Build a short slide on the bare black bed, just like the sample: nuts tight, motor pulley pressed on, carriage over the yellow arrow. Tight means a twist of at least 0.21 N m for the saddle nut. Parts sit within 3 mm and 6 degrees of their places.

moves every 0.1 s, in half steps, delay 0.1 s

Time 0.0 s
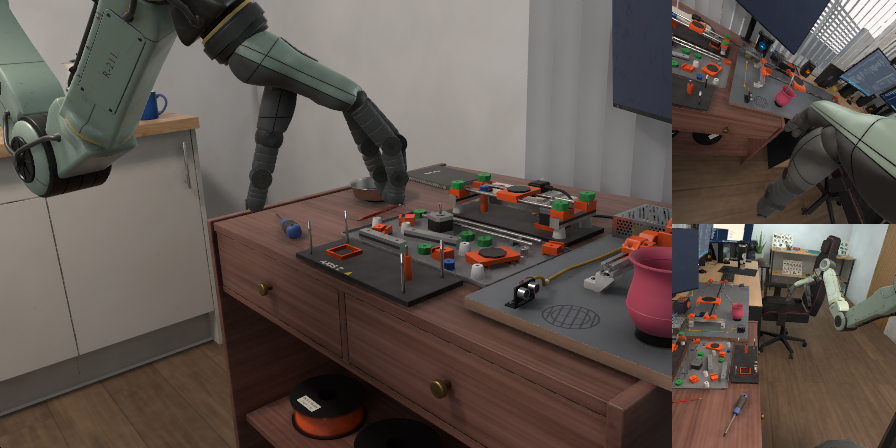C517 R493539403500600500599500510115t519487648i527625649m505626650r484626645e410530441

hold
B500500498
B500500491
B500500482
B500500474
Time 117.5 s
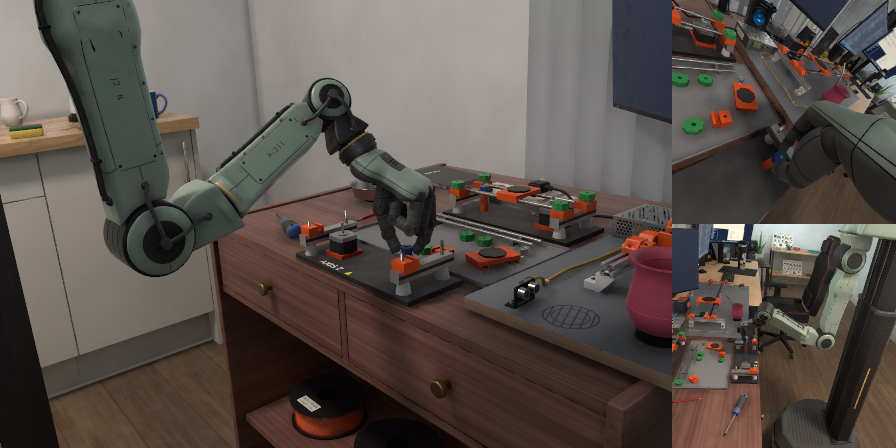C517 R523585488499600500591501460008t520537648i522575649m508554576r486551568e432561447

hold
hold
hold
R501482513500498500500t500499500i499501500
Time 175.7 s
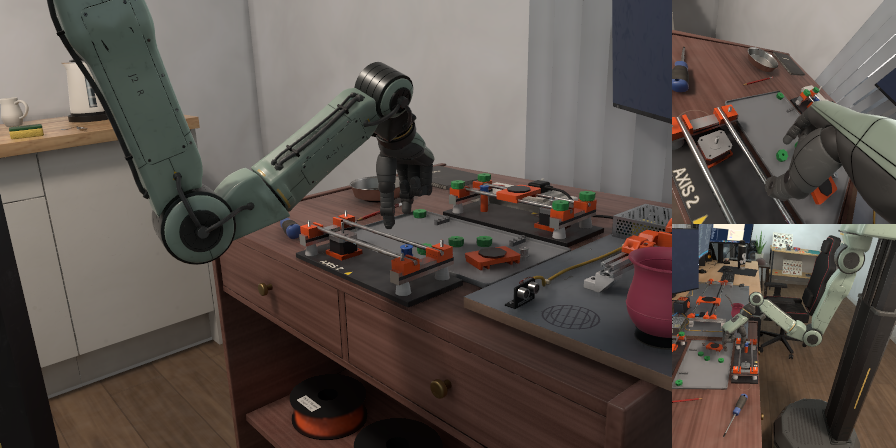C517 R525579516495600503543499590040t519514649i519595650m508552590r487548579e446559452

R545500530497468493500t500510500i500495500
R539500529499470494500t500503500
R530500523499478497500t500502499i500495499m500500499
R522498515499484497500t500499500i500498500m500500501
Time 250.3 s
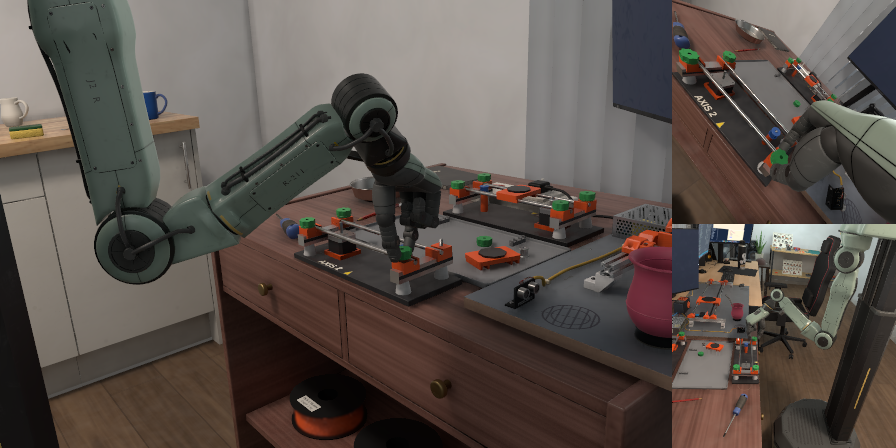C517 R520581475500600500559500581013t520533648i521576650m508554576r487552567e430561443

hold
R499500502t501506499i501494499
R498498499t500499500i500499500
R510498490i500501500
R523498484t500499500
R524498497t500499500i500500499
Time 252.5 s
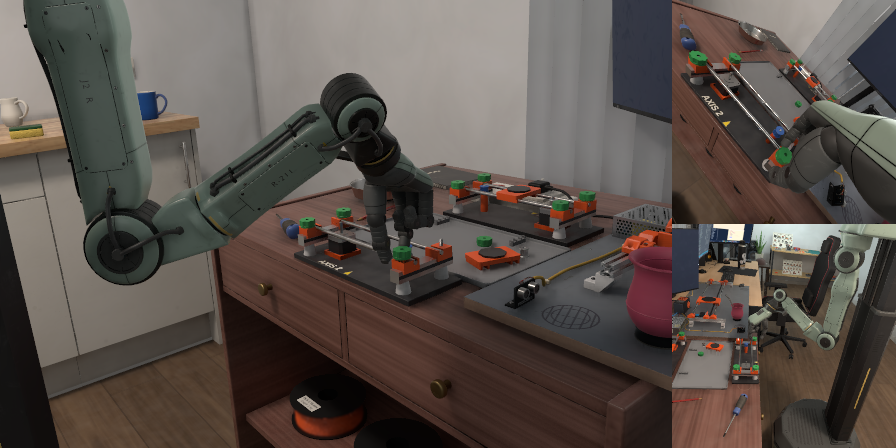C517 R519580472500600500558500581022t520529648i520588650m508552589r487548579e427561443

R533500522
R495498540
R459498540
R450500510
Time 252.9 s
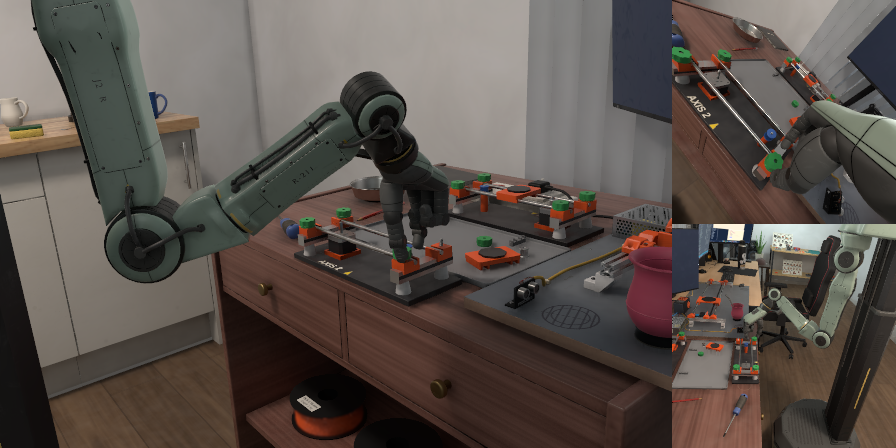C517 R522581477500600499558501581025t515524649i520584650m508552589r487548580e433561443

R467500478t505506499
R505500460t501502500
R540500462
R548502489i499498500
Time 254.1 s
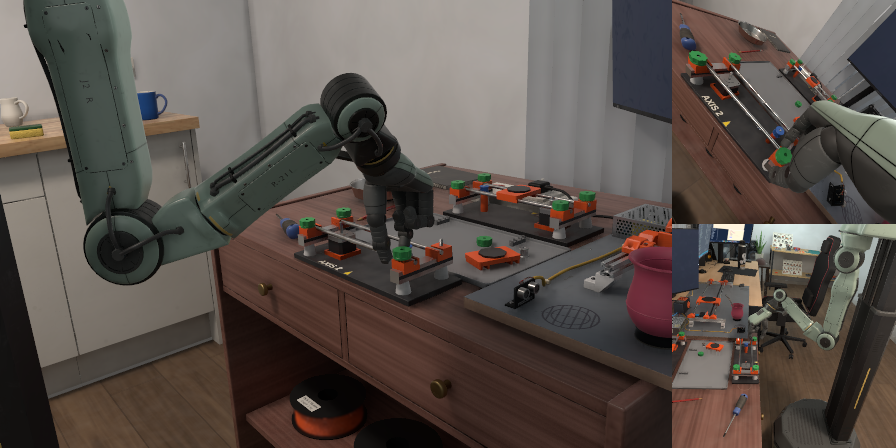C517 R519580472500600500558500581021t520529648i520588651m508552589r487548580e427561443

R532502524
R494500542
R460498538
R451498508t504504500
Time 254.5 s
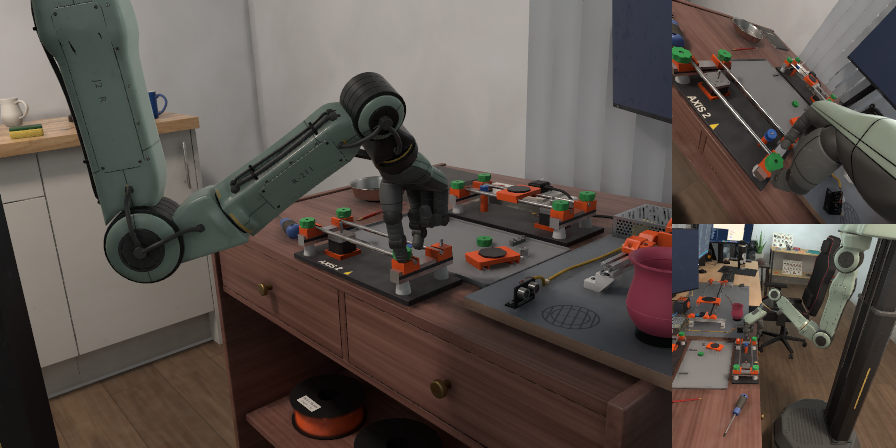C517 R522581477500600499558501581026t515523649i520584650m508552589r487548580e433561443

R467498478t505507500
R505500460t502502500
R540502462t500501500
R547502491t499499500
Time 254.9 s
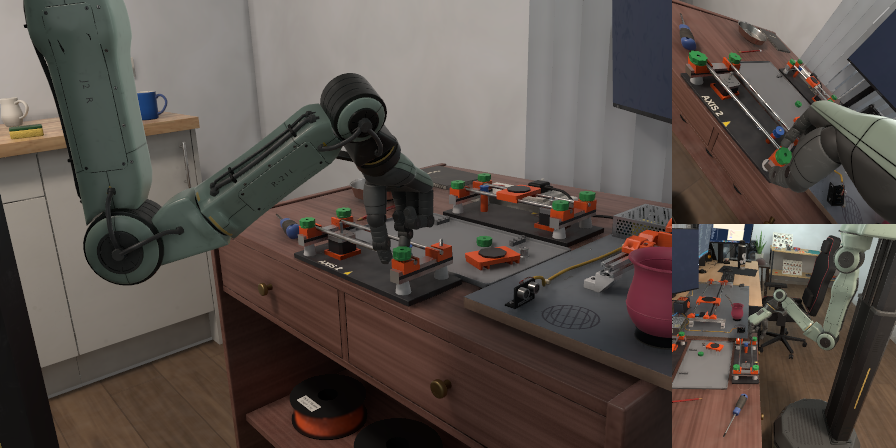C517 R518580473500600500558500581021t520529649i520587651m508552589r487548580e427561443

R533502522
R495498540
R457498539
R450498510t504503500
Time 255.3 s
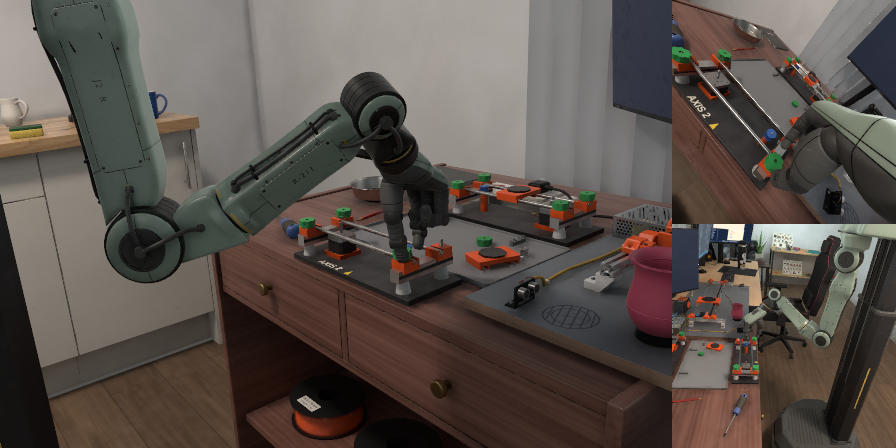C517 R522581477500600499558501581025t515523649i520584650m508552589r487548580e433561443

R467500478t505507500
R508502460t502502500
R540502462t500501500
R547500491
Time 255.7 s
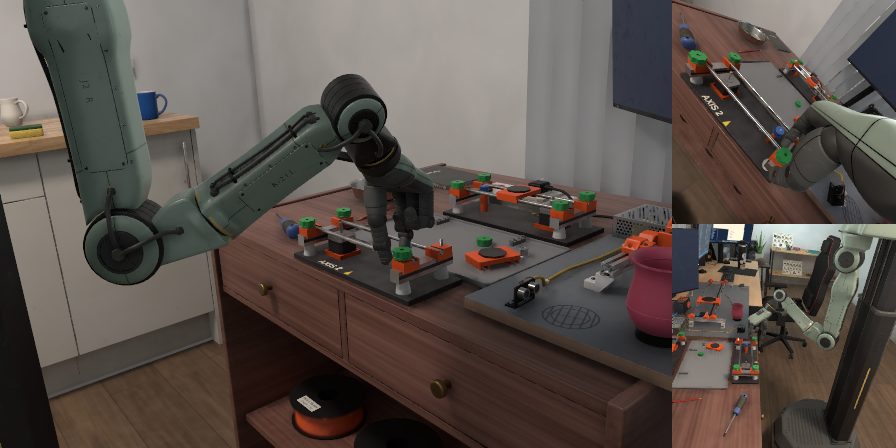C517 R519581472500600500558500581021t520529649i520587650m508552589r487548580e427561443

R532500524
R492498540
R458498537
R453500509
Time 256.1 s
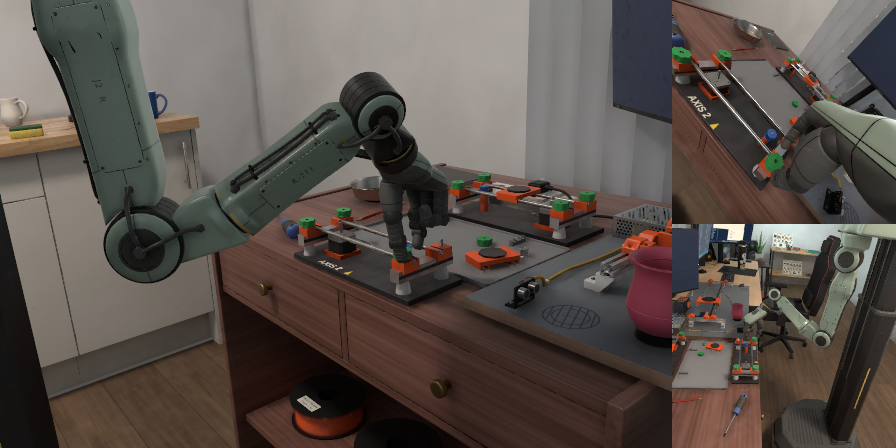C517 R522581477500600499558501581025t515524649i520584650m508552589r487548580e433561443

R469500479t505506499
R505500460t502502500
R540500462t500500499
R547502491t499499500
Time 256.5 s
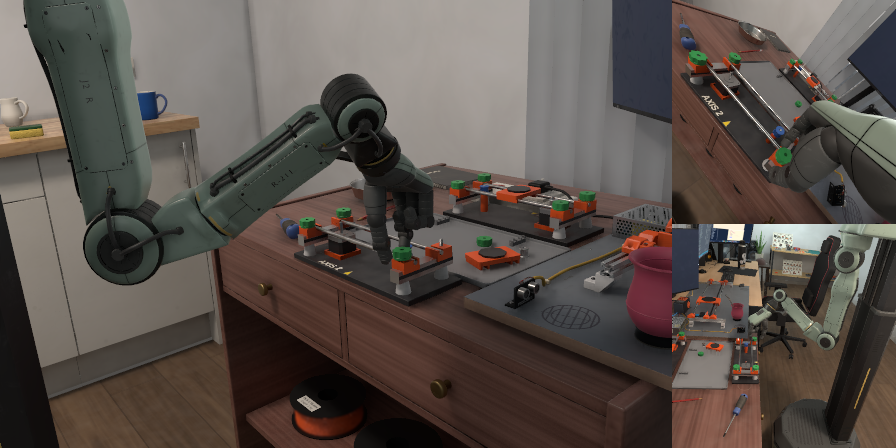C517 R518580472500600500558500581021t520529649i520588651m508552589r487548580e427561443

R532502524
R492498540
R458498537
R453498509t504504500
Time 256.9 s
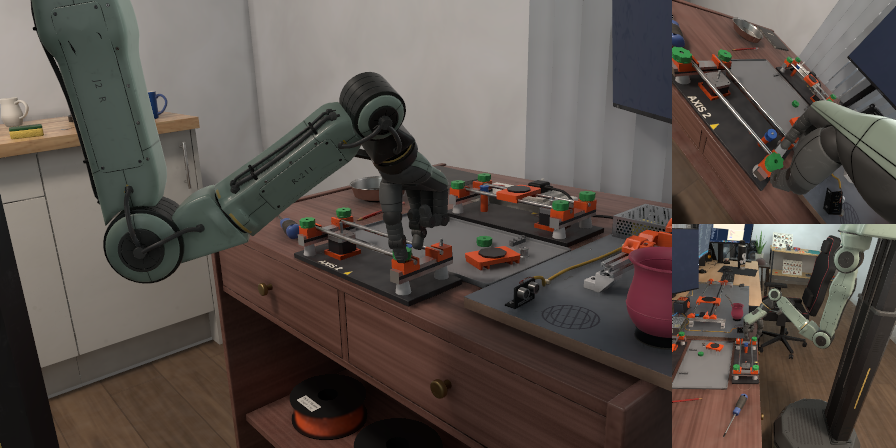C517 R522581477500600499558501581025t515523649i520584650m508552589r487548580e433561443

R469498479t505506500
R506502458t502502500
R540502462t500501500
R547502491t499500500
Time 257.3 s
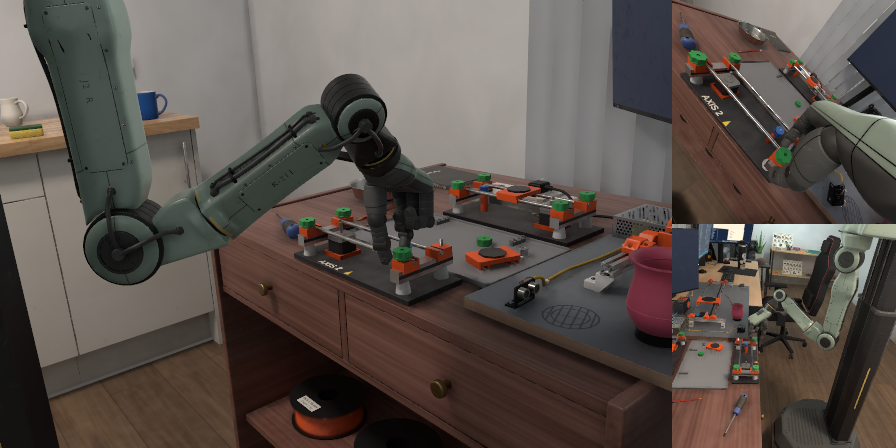C517 R519580472500600500558500581022t520529649i520588651m508552589r487548580e427561443

R532500524
R492498540
R458498537
R453500509
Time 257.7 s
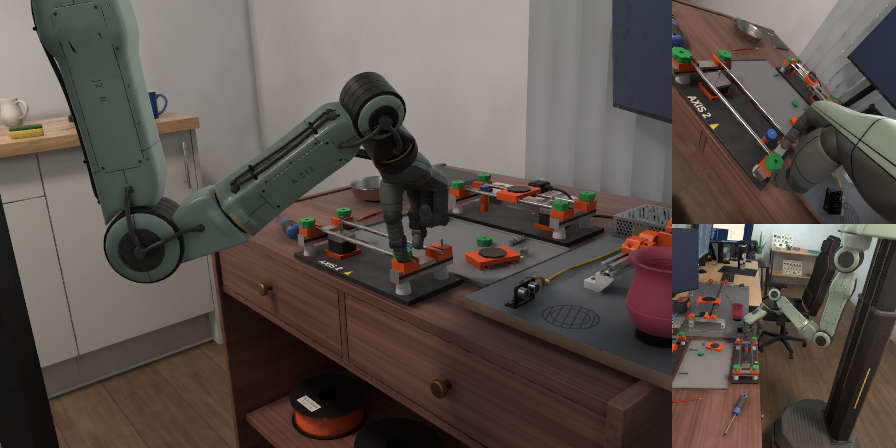C517 R522581477500600499558501581025t515524649i520584650m508552589r487548580e433561443

R469500479t505506499
R505500460t502502500
R539502461t501500500
R541502482t499499500
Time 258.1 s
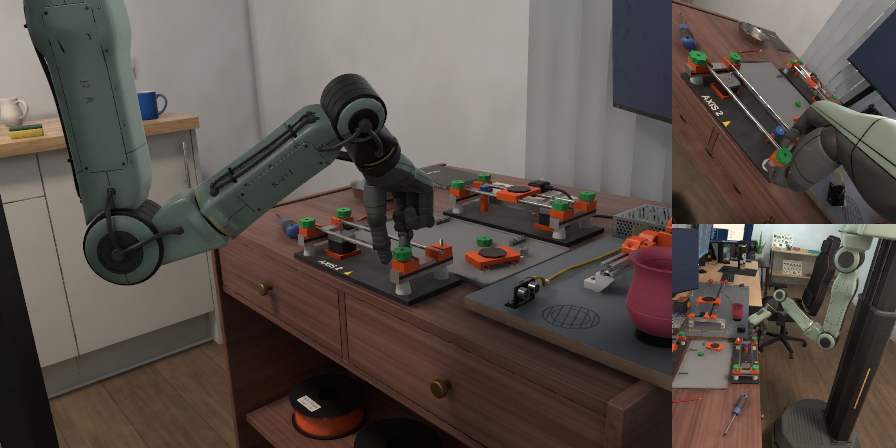C517 R518580472500600500558500581021t520529649i520588651m508552589r487548580e427561443

R525500502
R509498508
R501498506
hold
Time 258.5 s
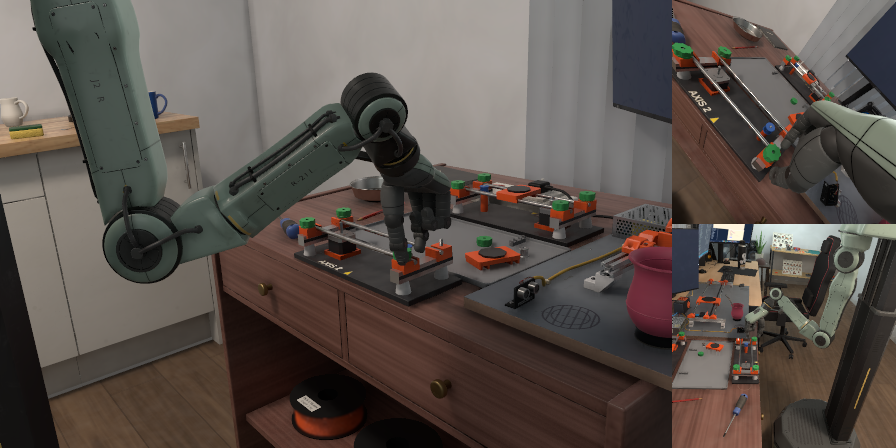C517 R523581472500600500559500581020t519528649i520584650m508552589r487548580e433561443

hold
R506502509
R508502520
R486500532
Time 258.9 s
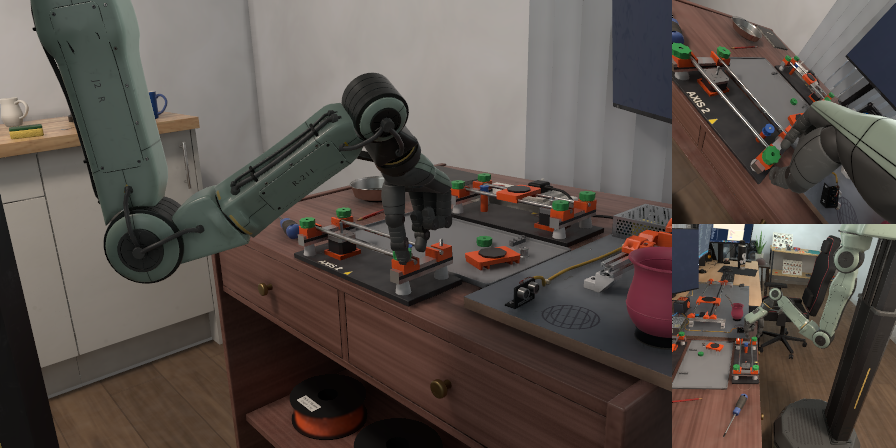C517 R524581473500600500559500581020t519528649i520584650m508552589r487548580e433561443

R459500532
R451500508t504504500
R466498479t506507500
R505500460t502503500
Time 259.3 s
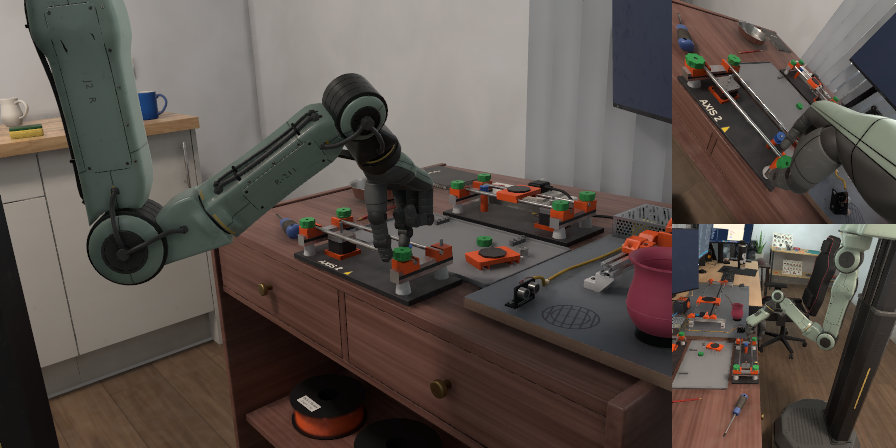C517 R517581477500600500558500581021t519528649i520584650m508552589r487548580e427561443

R541502460t500501500
R548502489t499499500
R532500524
R494498542
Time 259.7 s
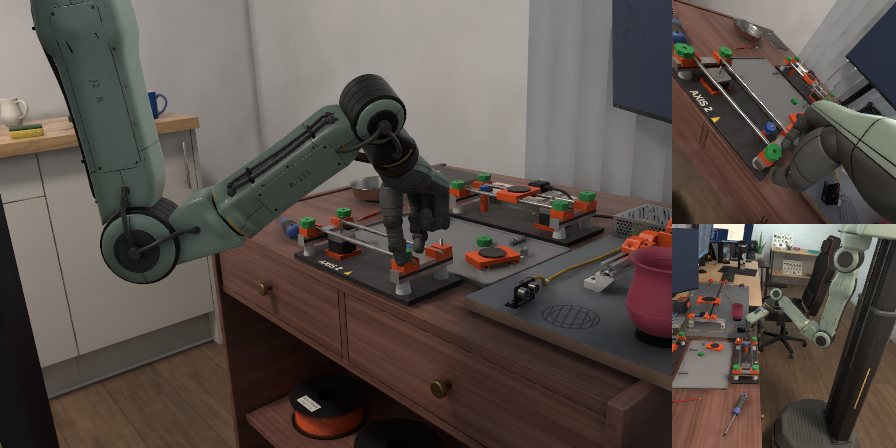C517 R524581472499600500558500581020t520529649i520584650m508552589r487548580e432561443

R458498537
R451500508t504504500
R467500478t505507499
R507500461t502502500
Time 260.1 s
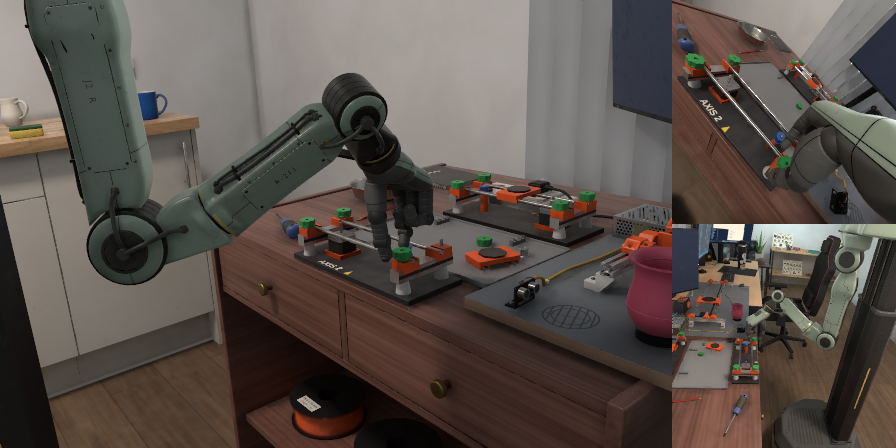C517 R517581476500600500558500581021t519528649i520584650m508552589r487548580e427561443

R540502462t500500499
R547502491t499499500
R532500524
R494498542
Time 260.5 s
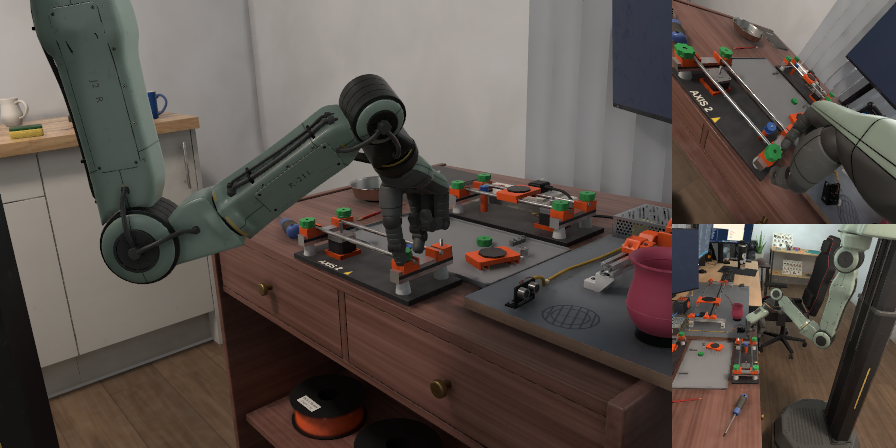C517 R524581473500600500558500581020t520529648i520584650m508552589r487548580e432561443

R458498537
R451500508t504504500
R467500478t506507500
R507500461t502502500
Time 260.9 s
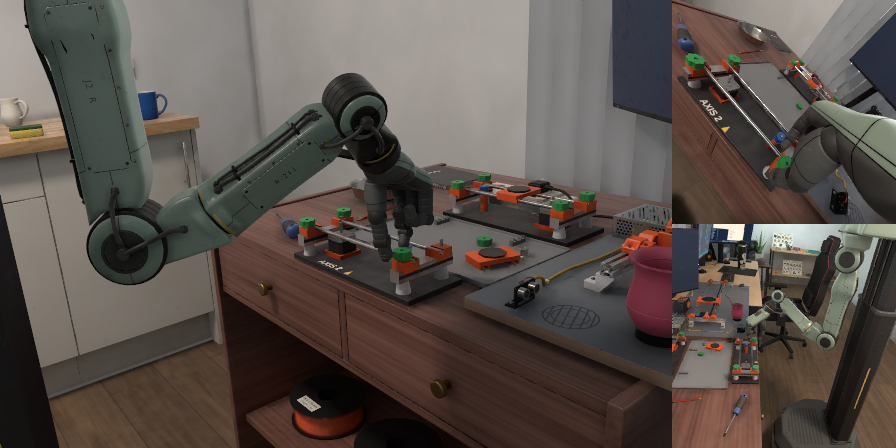C517 R517581476500600500558500581021t519528649i520584650m508552589r487548580e427561443

R540502462
R547502491t499499500
R533500522
R495498540
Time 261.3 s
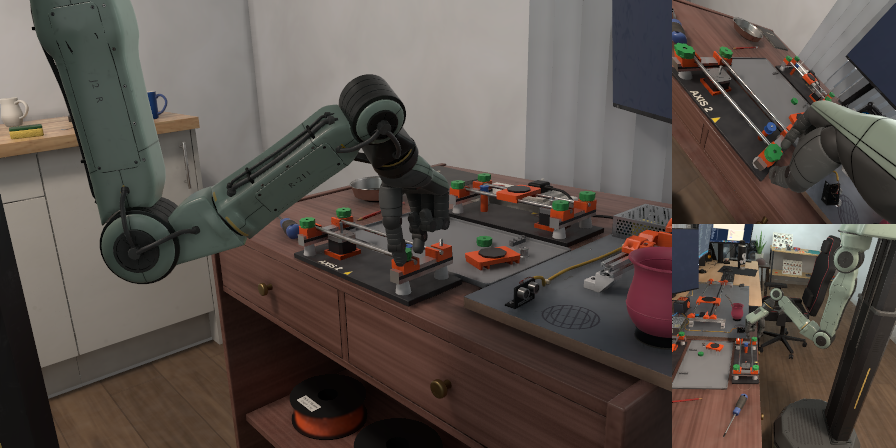C517 R524581473500600500558500581020t520529649i520584650m508552589r487548580e432561443

R457498539
R450500510
R467500478t505507499
R508500460t502502500
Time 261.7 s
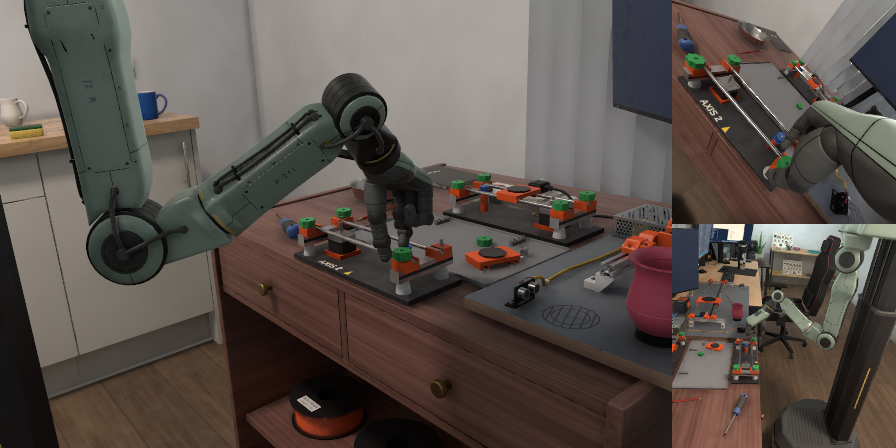C517 R517581477500600499558500581021t519527649i520584650m508552589r487548580e427561443

R540502462t500501500
R547502491
R532500524t499500500
R494498542
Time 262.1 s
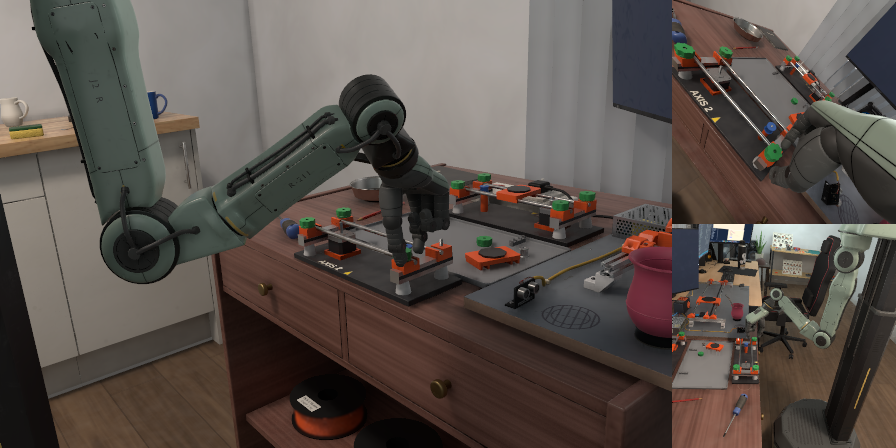C517 R524581473500600500558500581020t520529649i520584650m508552589r487548580e432561443

R458498537
R451500508
R467500478t506506499
R507500461t502502500
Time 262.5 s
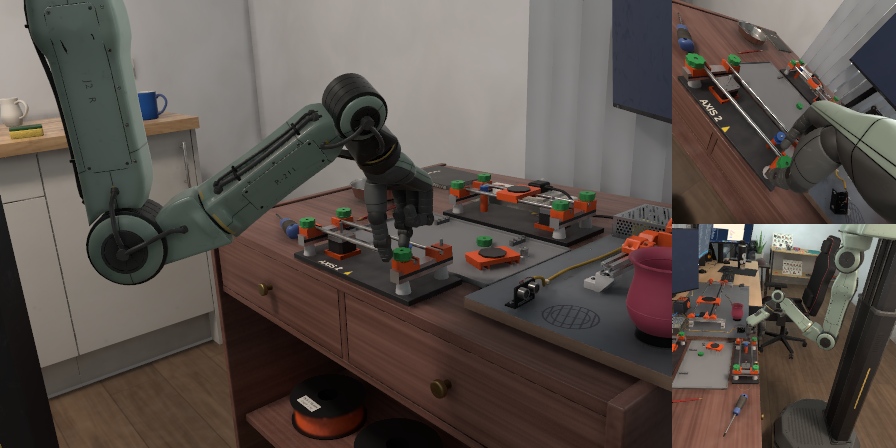C517 R517581476500600500558500581021t519528649i520584650m508552589r487548580e427561443

R540500462
R547502491t499499500
R533502522
R495498540
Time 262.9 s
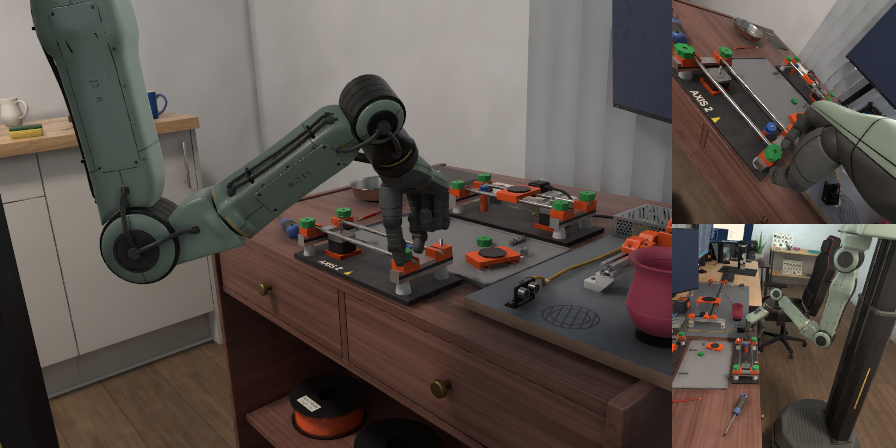C517 R524581473499600500558500581020t520529649i520584650m508552589r487548580e432561443

R459498540
R450500510
R467500478t505507500
R506500458t502503500
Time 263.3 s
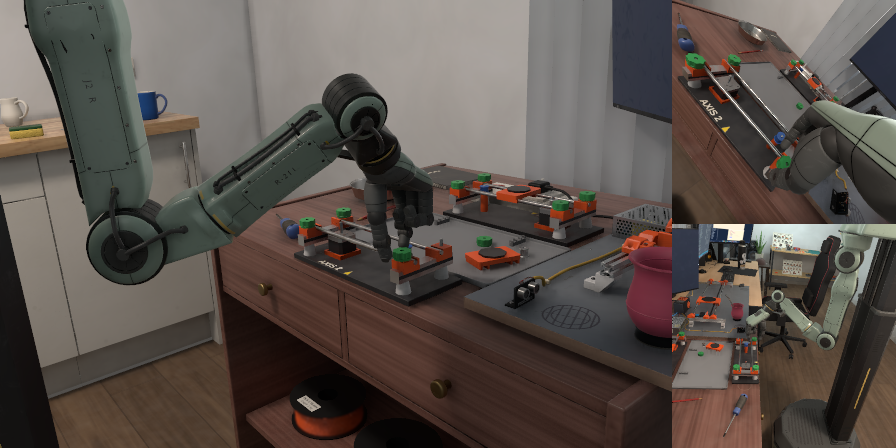C517 R517581477500600500558500581022t519527649i520584650m508552589r487548580e427561443

R540500462t501501500
R547500491
R532500524
R494500542
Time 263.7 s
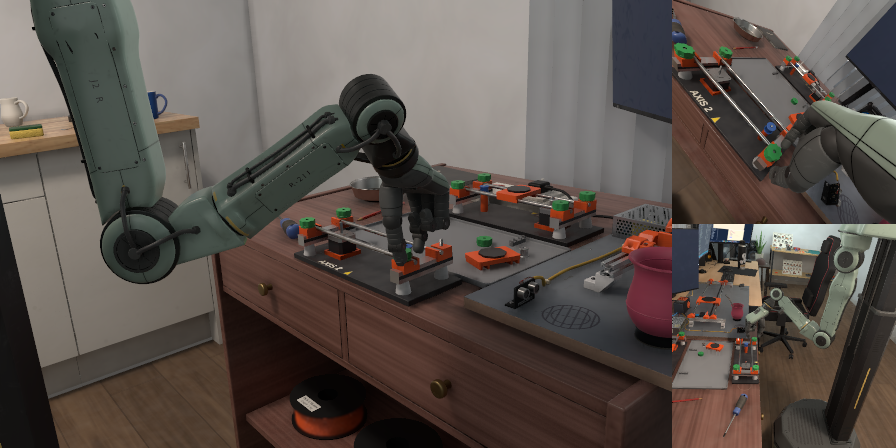C517 R524581472500600500558500581020t520529649i520584650m508552589r487548580e432561443

R458500537
R451500508
R467500478t504506500
R507500461
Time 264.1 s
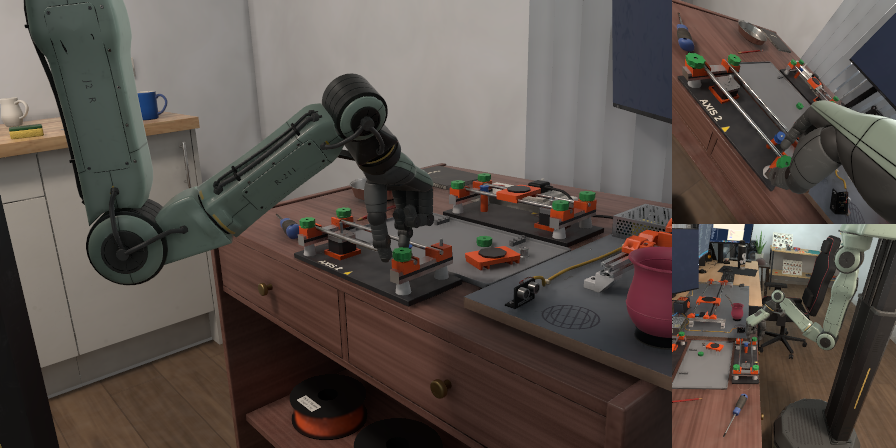C517 R517581476500600500558500581021t520528649i520584650m508552589r487548580e427561443

R540500462t500501500
R547500491t499500500
R532500524
R494500542
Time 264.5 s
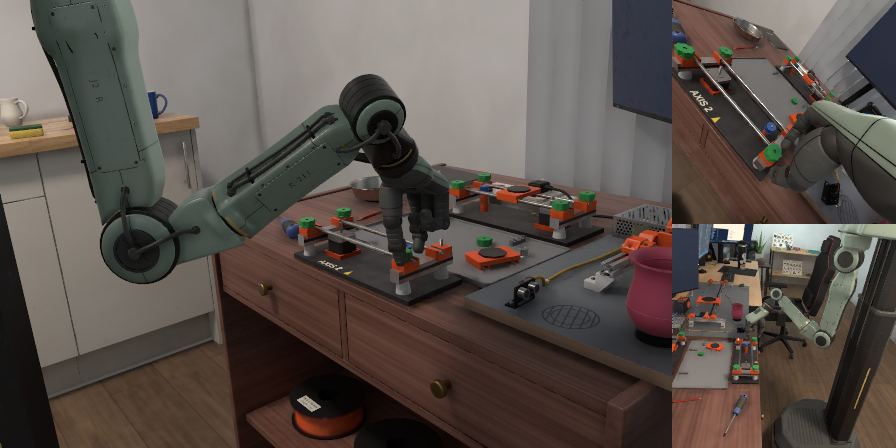C517 R524581473500600500558500581020t520529649i520584650m508552589r487548580e432561443

R458500537
R451500508
R467498478t506506499
R507500461t502502500
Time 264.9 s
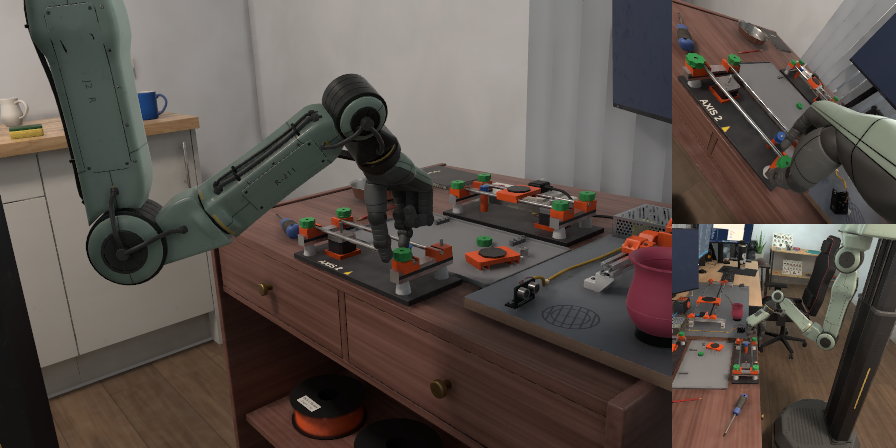C517 R517581476500600500558500581021t519528649i520584650m508552589r487548580e427561443

R540502462
R547502491t499499500
R533500522
R495498540
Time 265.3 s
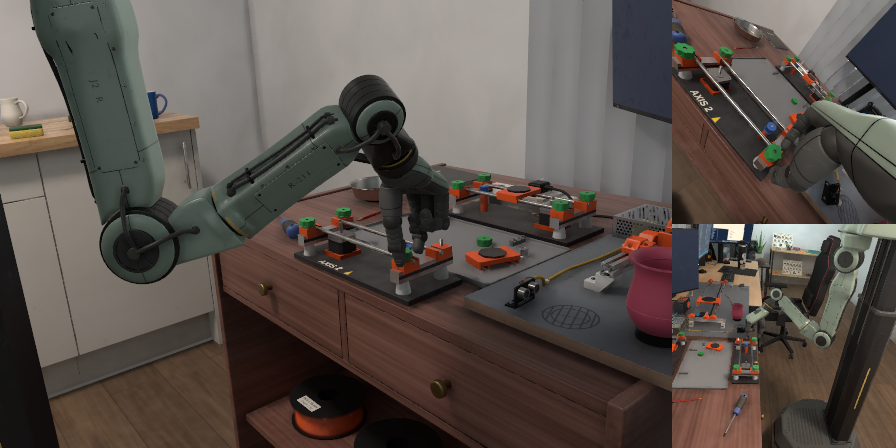C517 R524581473500600500558500581020t520529649i520584650m508552589r487548580e432561443

R457498539
R450500510t504503500
R467500478t505507500
R508500460t502502500
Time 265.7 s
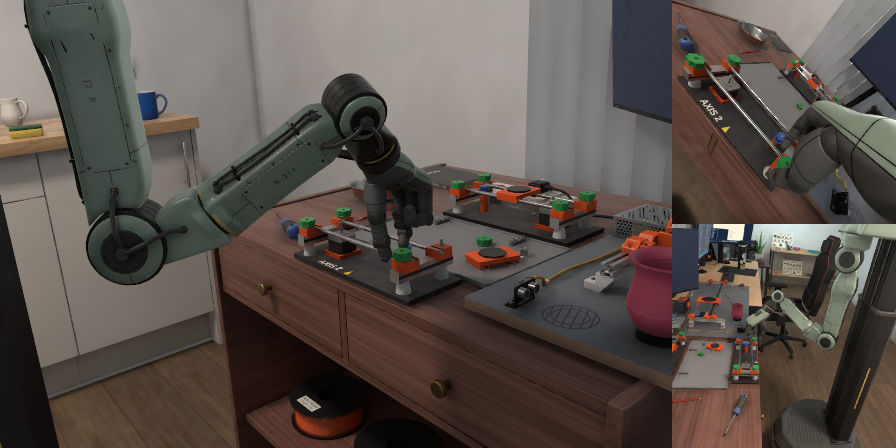C517 R517581477500600499558500581021t519527649i520584650m508552589r487548580e427561443

R540502459t500501500
R541502482
R524500504
R508498510
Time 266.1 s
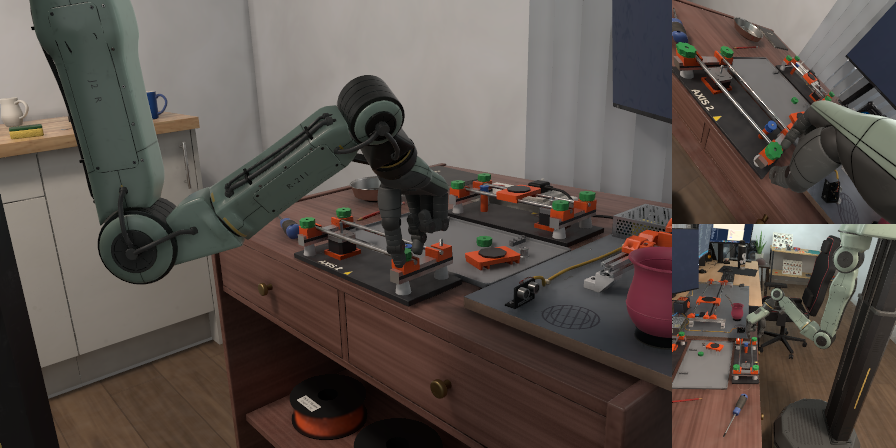C517 R523581471500600500558500581020t520529649i520584650m508552589r487548580e431561443

R501498506
hold
hold
R508500510
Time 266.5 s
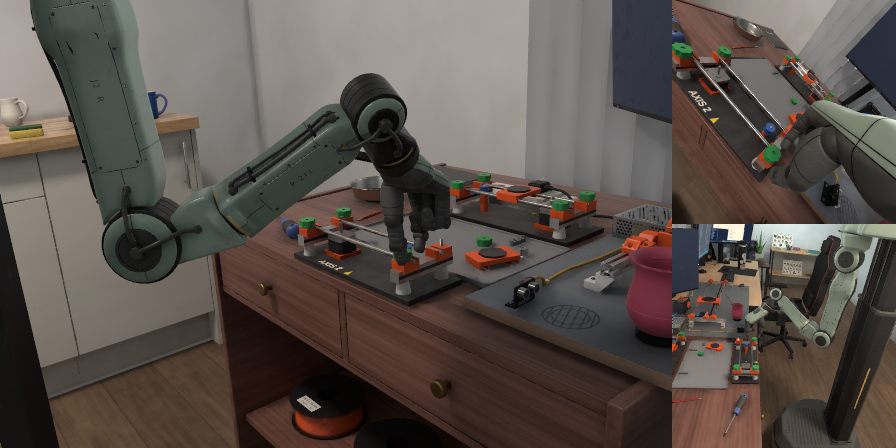C517 R523581472500600500559500581020t520529649i520584650m508552589r487548580e433561443

R508500520
R484500530
R459500532
R451500508
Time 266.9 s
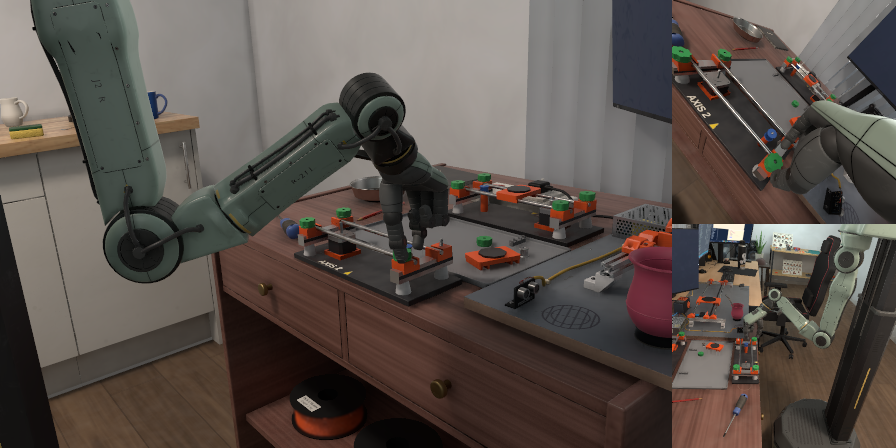C517 R522581477500600499559501581025t515524649i520584650m508552589r487548580e432561443

R466500479t505506499
R507502461
R541502460t501500500
R548502489t499499501
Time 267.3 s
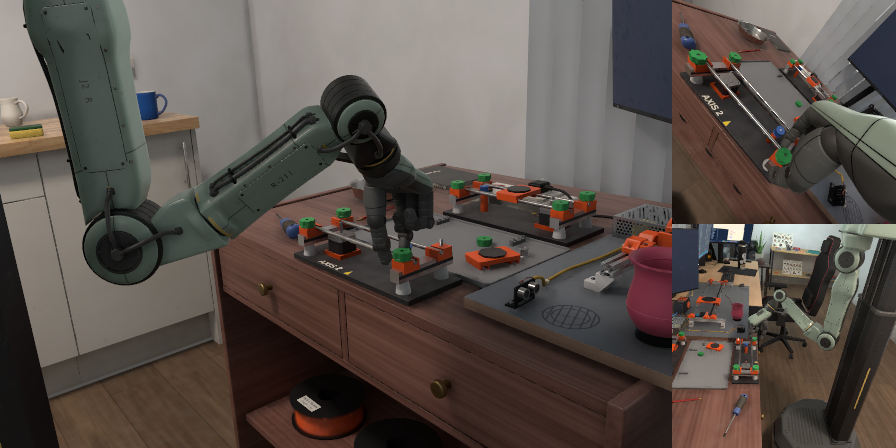C517 R519581473500600500558500581021t520529648i520587650m508552589r487548580e427561443

R532500524t499499500
R494498542
R458498537
R451500508t504504500
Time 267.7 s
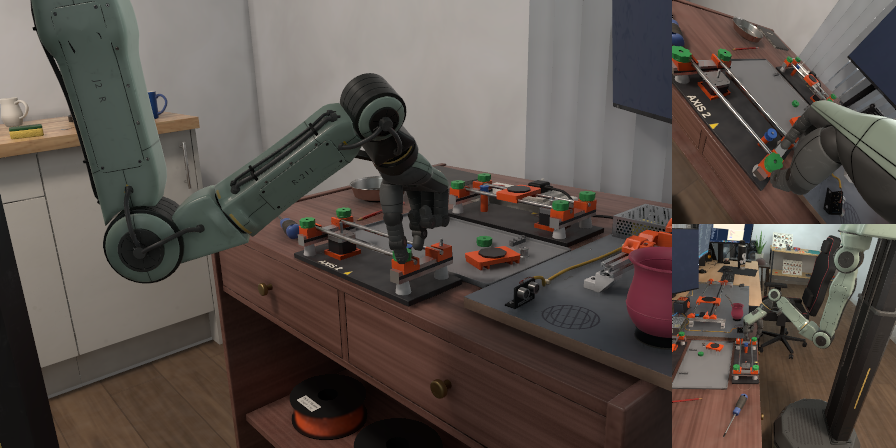C517 R522581477500600499558501581025t515523649i520584650m508552589r487548580e433561443

R467500478t505507500
R507500461t502502500
R540500462t500500501
R547502491t499499500
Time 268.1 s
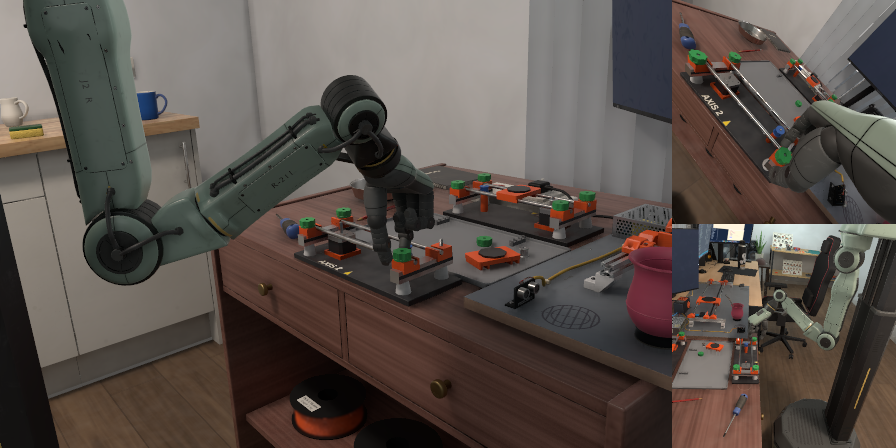C517 R519581472500600500558500581021t520529649i520587651m508552589r487548580e427561443

R532502524
R494498542
R458498537
R451500508t504504500
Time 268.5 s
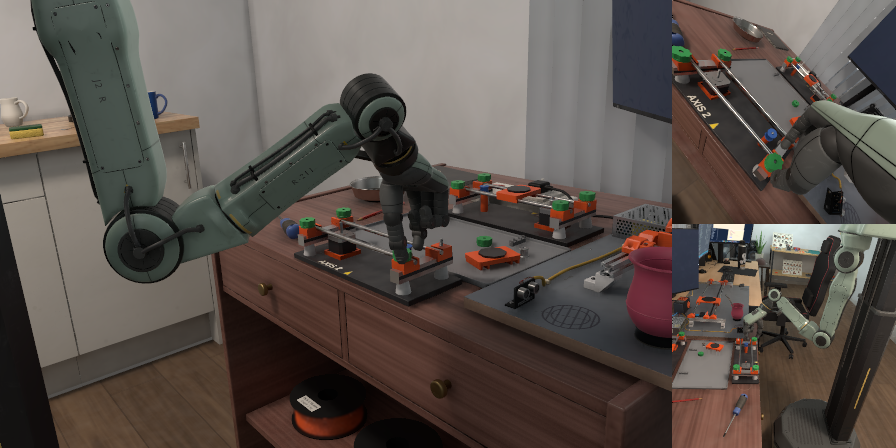C517 R522581477500600499558501581026t515523649i520584650m508552589r487548580e432561443

R467500478t505507500
R507500461t502502500
R540500462
R547500491t499499500
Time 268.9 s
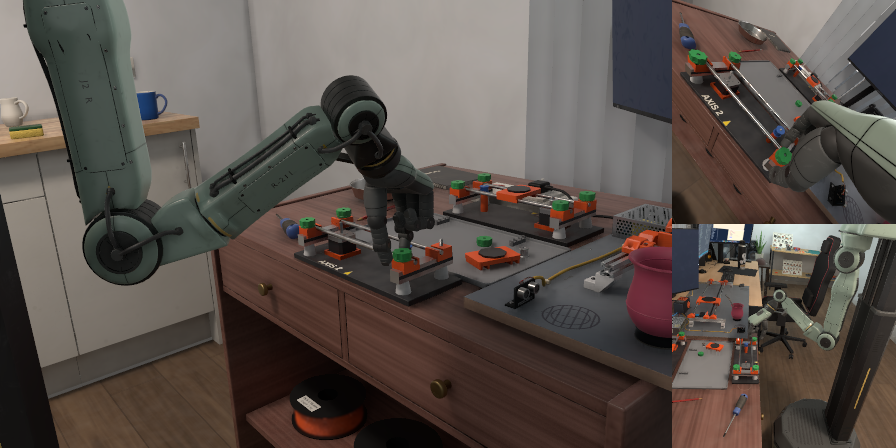C517 R519581473500600500558500581021t520529649i520587650m508552589r487548580e427561443

R533500522
R494500542
R459500540
R451500508t504503500
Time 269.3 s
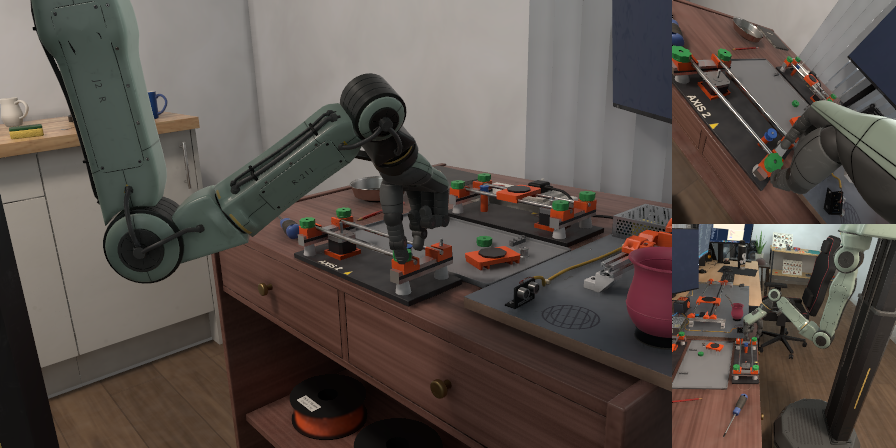C517 R522581477500600499558501581026t514523649i520584650m508552589r487548580e433561443

R467498478t506507499
R505500460t502503500
R540502462t501501500
R547502491t499499500
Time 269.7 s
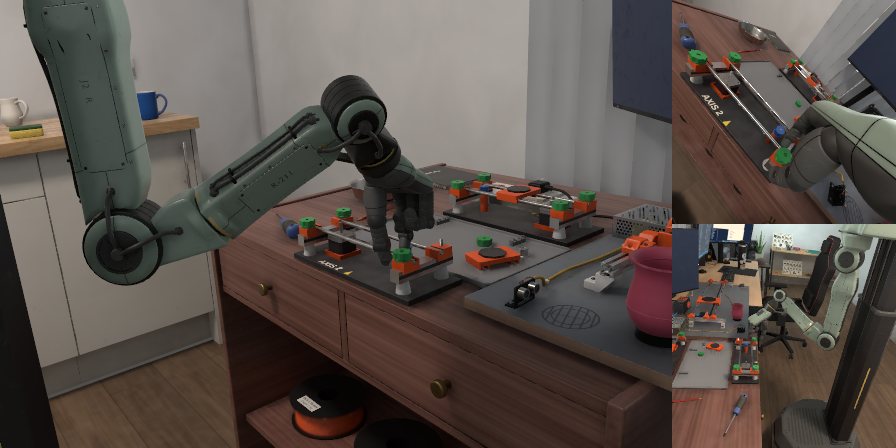C517 R519581472500600500558500581021t520529649i520587650m508552589r487548580e427561443

R533500522
R494498542
R457498539
R450500510t504504500
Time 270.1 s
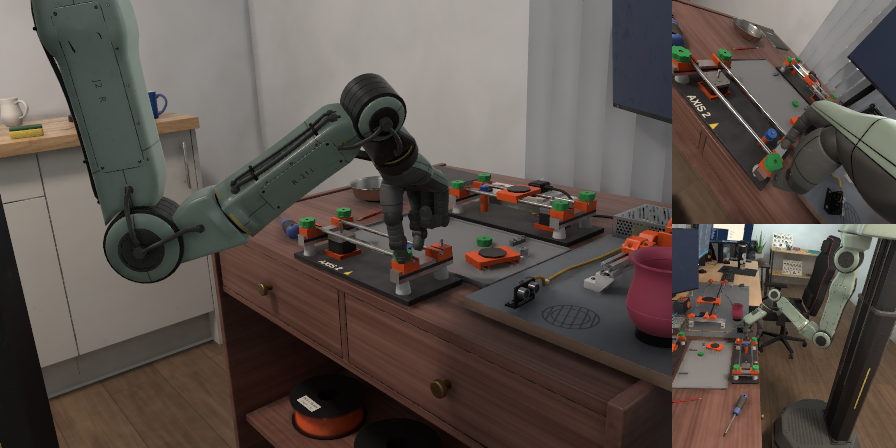C517 R522581477500600499558501581026t515523649i520584650m508552589r487548580e433561443

R467500478t505507500
R508500460t502502500
R541502460t500501500
R547502491t499499500
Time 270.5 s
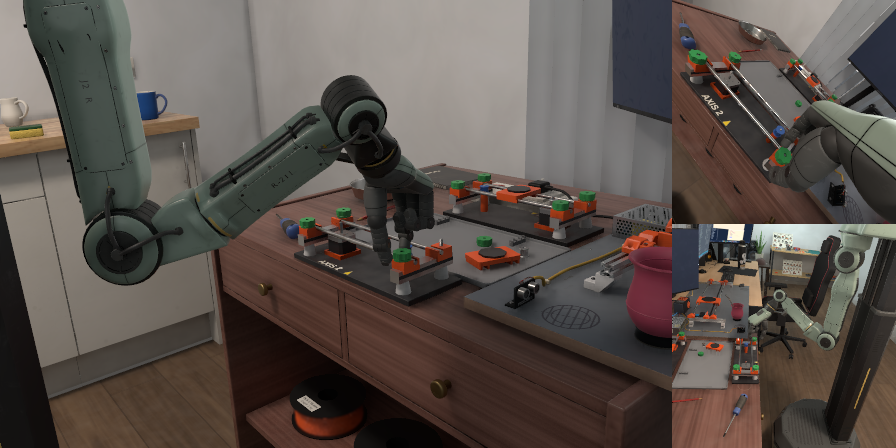C517 R519581472500600500558500581021t520529649i520587651m508552589r487548580e427561443

R532500524
R494498542
R458498537
R451500508t504504500
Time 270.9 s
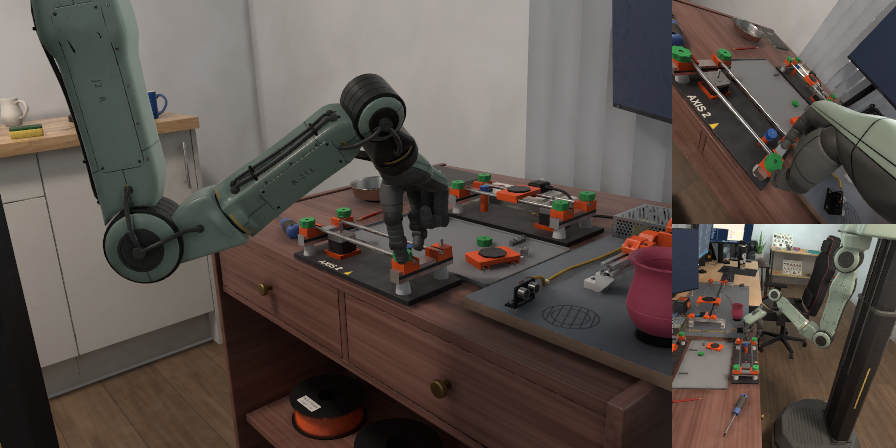C517 R522581477500600499558501581025t514523649i520584650m508552589r487548580e432561443

R469500479t506506499
R507500461t502502500
R540500462
R547502491t499499500
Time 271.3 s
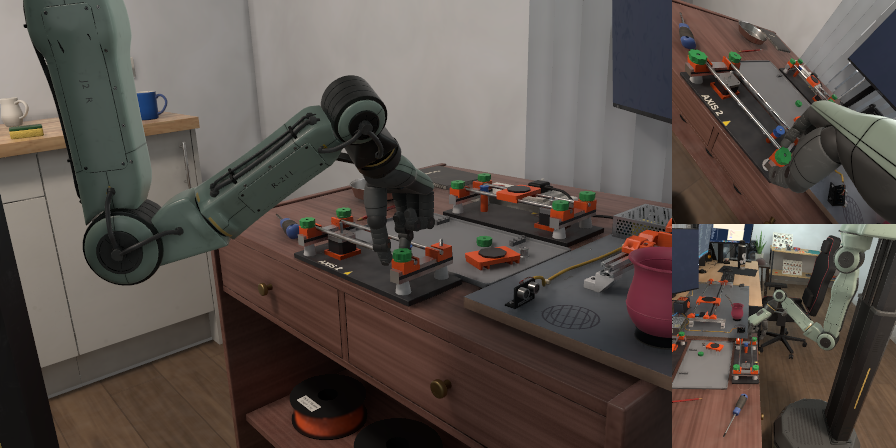C517 R519581473500600500558500581022t520529649i520587651m508552589r487548580e427561443

R533500522t499500500
R492498540
R457498539
R450500510
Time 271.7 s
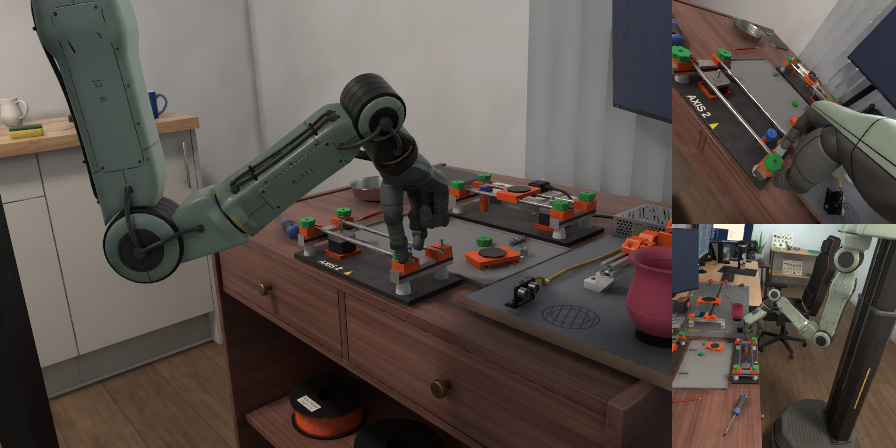C517 R522581477500600499558501581024t513524649i520584650m508552589r487548580e432561443

R467500478t507506500
R508502460t502502500
R541502460
R541500482t499500500
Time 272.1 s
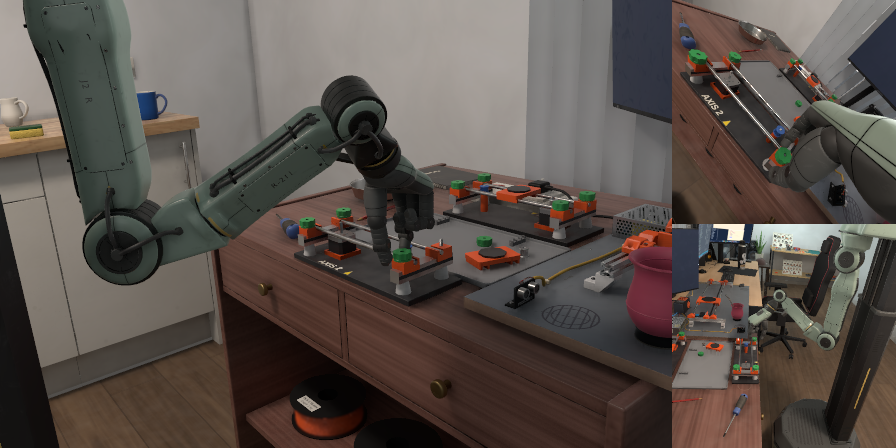C517 R519581472500600500558500581022t520529649i520588651m508552589r487548580e427561443

R524500504
R508500510
R501498506
hold
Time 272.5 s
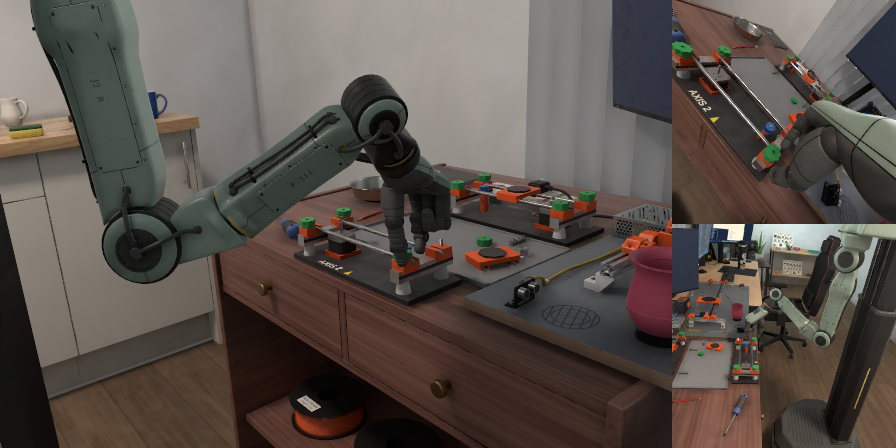C517 R523581472500600500559500581020t520529649i520584650m508552589r487548580e433561443

hold
R506500509
R508500520
R484500530
